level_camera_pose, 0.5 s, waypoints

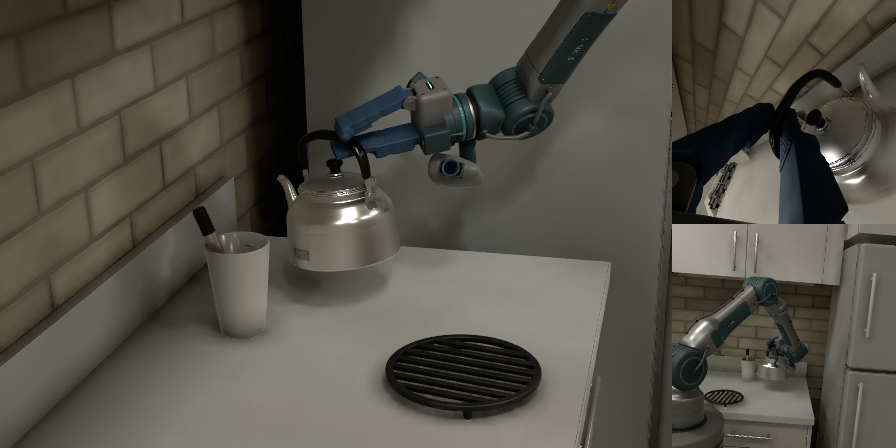R -7 406 1405, -97 14 -22, 6 94 33, 14. Camera 625, -1 34 94, 100 3 0
R498601601403514478506594533014

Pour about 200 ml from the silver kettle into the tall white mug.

R505593576408518466508596529000
